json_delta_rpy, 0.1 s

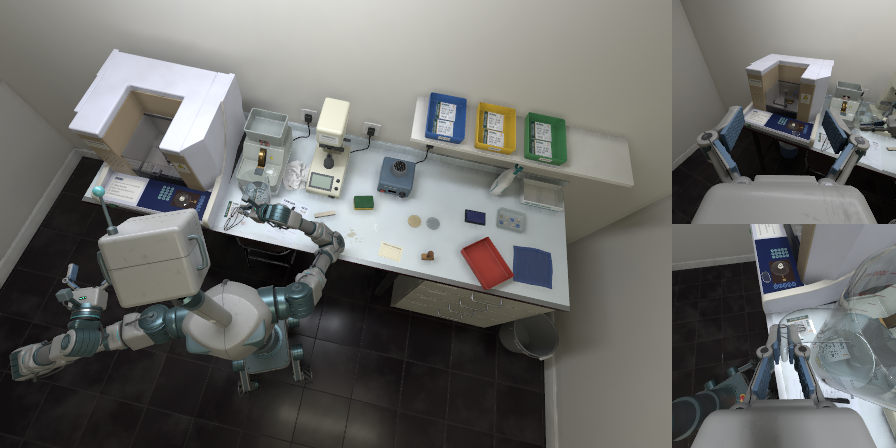R 430 -60 255, 47 67 -57, 84 -54 5, 8. L 188 314 535, 100 -2 -7, -2 -100 -3, 96. Base. Camera -196 -256 1496, 38 -12 -92, -18 -98 5

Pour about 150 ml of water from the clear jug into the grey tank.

{"right": {"position": {"x": 0.1, "y": 1.0, "z": 0.0}, "grip": 0.00}, "left": {"position": {"x": 0.1, "y": 1.3, "z": -0.3}}, "base": {"forward": 7.7, "left": 21.1, "turn_left": 1.8}}
